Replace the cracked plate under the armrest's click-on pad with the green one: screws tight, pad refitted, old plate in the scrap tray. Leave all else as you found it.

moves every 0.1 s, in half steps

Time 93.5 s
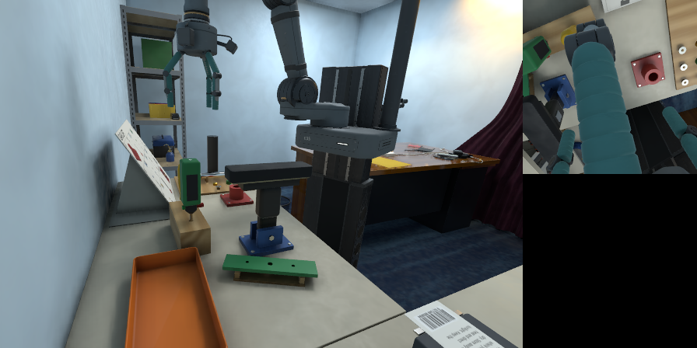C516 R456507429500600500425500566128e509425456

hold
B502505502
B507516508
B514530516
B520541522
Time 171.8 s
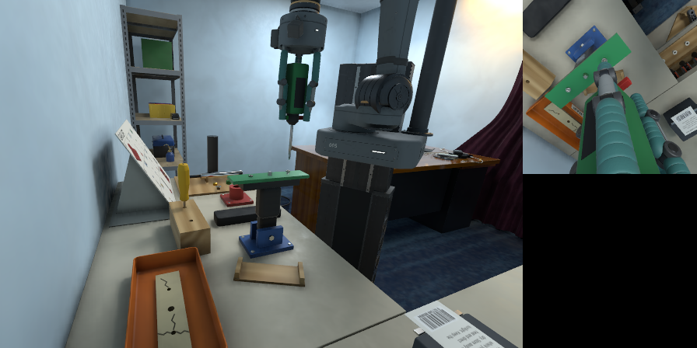C516 R518507403498600501590501545048e576421418

R500514500
R499528502
R499528502
R500522500500500500500
R500518500
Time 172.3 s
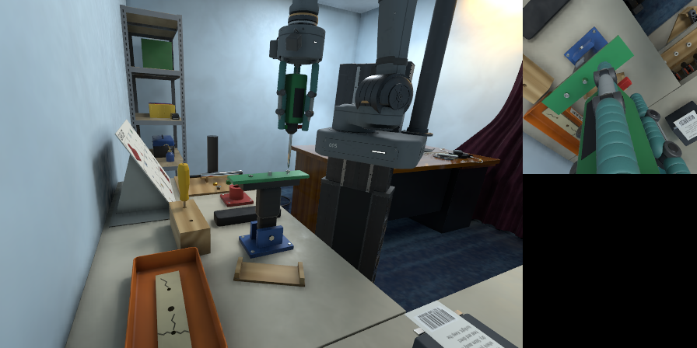C516 R518513403499600502589500545048e574421417

R500516500
R500518500
R500524500
hold
hold
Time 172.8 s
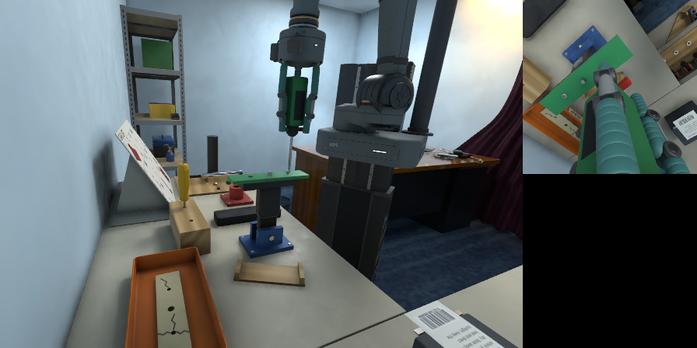C516 R519513402498600500589502545048e574421417

hold
hold
R503524503
R502524501
hold
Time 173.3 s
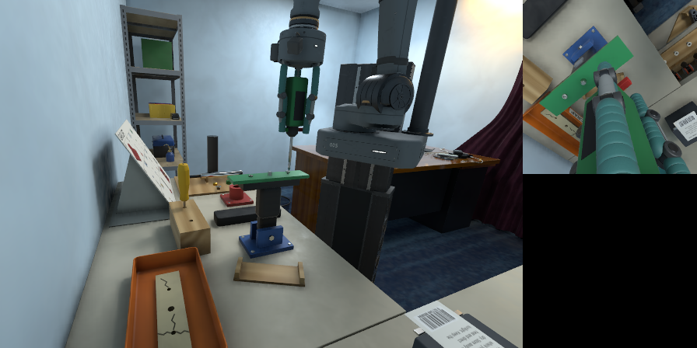C516 R519514402498600500589501545048e573421417

R497526503
hold
hold
R498526499
hold
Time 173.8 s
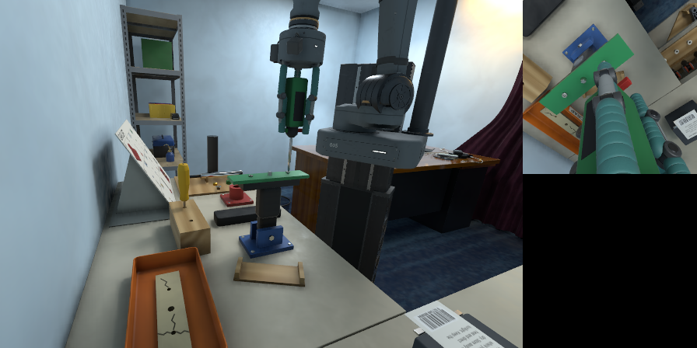C516 R518514402497600499589503545048e574421417

R500526504
R502526501
R498528499
hold
hold
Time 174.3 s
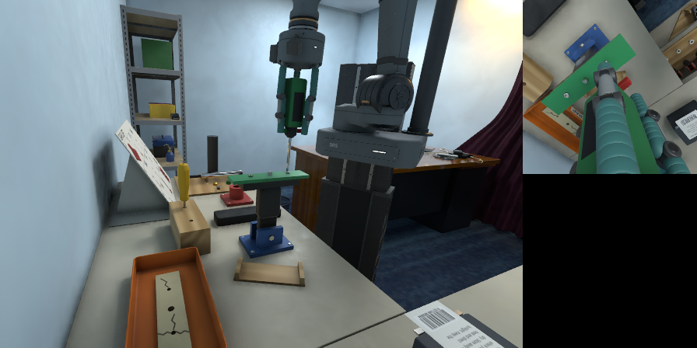C516 R518514403497600499589503545048e574421417

hold
hold
hold
hold
hold
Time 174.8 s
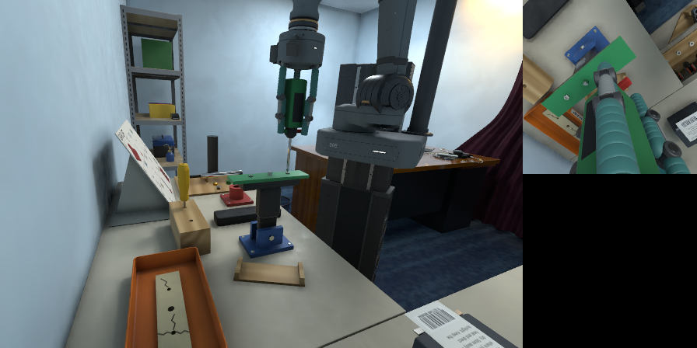C516 R518515403498600501589502545048e573422417

hold
hold
hold
hold
hold
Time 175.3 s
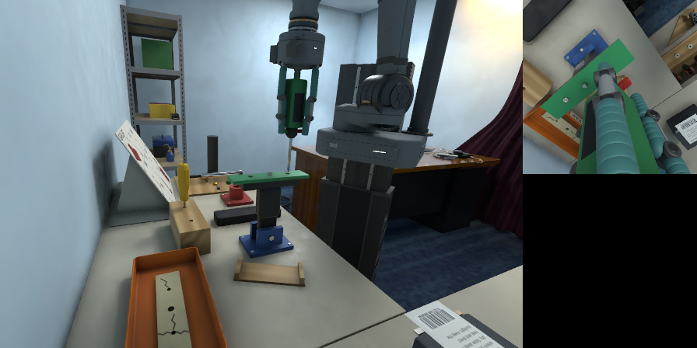C516 R518515403498600502589500545048e573422417

hold
hold
hold
hold
hold
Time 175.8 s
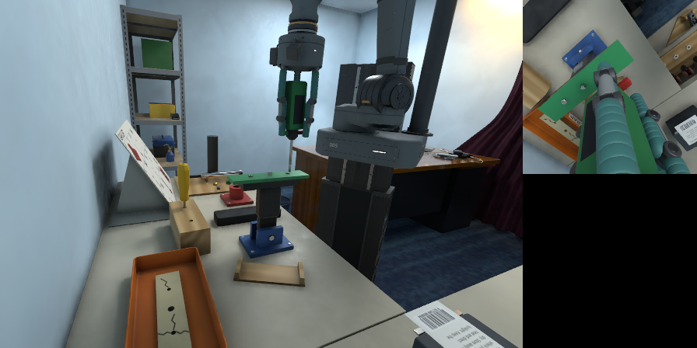C516 R519516403500600502589499545048e572422416

hold
hold
hold
hold
hold
